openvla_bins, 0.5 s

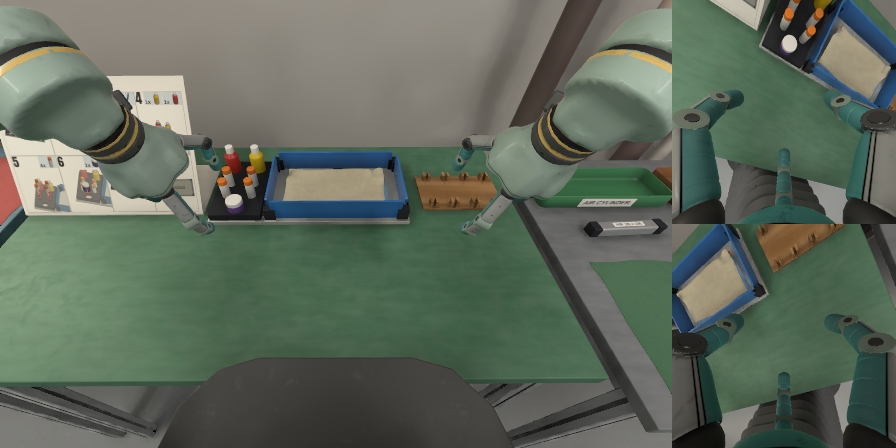R 222 -44 466, -7 28 96, 50 84 -21, 100, tips 0 -58 147, 50 29 147, -50 29 147. L -218 -45 466, 6 29 96, 50 -84 22, 100, tips 0 58 147, 50 -29 147, -50 -29 146. Base. Head 0 48. Camera 537, 0 -67 -75

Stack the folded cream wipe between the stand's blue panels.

done
